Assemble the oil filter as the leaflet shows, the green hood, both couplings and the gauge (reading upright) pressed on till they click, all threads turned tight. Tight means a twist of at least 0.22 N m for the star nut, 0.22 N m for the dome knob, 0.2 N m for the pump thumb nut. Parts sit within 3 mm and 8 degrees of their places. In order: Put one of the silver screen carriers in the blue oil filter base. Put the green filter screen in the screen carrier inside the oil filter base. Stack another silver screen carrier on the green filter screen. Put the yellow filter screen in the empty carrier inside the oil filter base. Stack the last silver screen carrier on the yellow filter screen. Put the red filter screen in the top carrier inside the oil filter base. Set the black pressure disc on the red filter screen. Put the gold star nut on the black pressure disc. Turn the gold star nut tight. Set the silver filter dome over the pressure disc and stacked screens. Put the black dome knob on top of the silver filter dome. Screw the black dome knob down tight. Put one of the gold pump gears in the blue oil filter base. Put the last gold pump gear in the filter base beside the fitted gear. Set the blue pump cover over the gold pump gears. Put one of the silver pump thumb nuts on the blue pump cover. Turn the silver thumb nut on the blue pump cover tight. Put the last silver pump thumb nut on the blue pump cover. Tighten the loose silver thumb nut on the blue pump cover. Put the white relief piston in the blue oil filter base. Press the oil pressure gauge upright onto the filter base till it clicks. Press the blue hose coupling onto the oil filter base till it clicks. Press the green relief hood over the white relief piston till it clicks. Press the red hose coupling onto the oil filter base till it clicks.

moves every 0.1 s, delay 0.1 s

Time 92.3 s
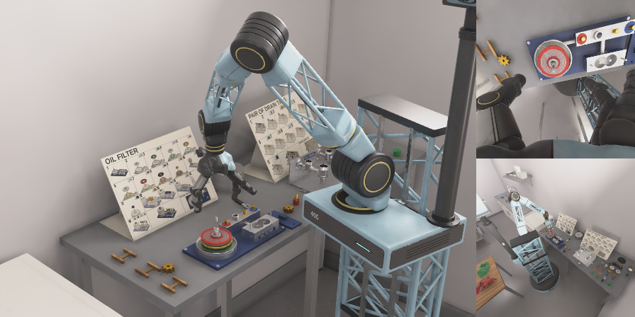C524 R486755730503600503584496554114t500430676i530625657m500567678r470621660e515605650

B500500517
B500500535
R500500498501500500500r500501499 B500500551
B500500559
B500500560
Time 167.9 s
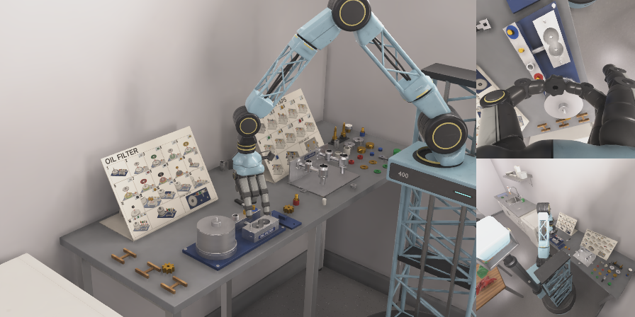C524 R507762746501600500540500408032t500471657i530595676m500526660r470594676e585607757

R453494463500493501500
R460497469499495501500
R471501477499497501500
R481505485
R491510493500499501500
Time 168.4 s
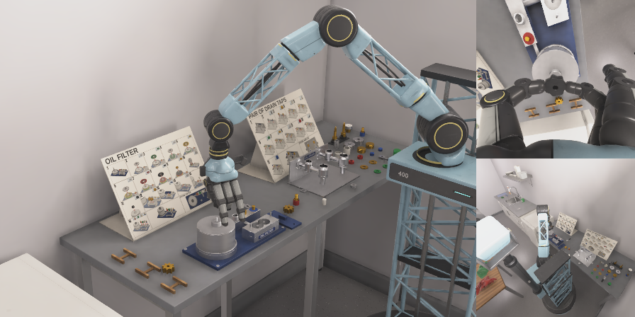C524 R487761730501600500548500412032t500471657i530595676m500526660r470594676e575617750

R497512498
R500510500
hold
hold
hold
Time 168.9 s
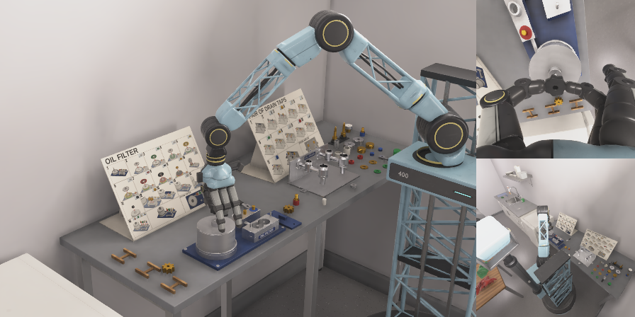C524 R485765729500600500549500413032t500471657i530595676m500526660r470594676e572621749

hold
R500506500
R499513500499500499500
R499516500
R499514501
hold
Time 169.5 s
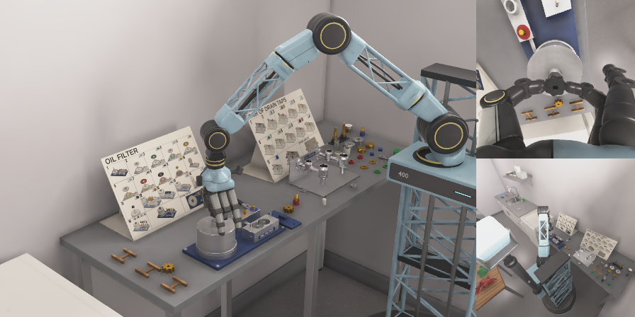C524 R485769729501600500549499413032t500471657i530595676m500526660r470594676e570624749

R501502500
hold
hold
hold
Rt500507498m500488496
Rt500502499m500496499
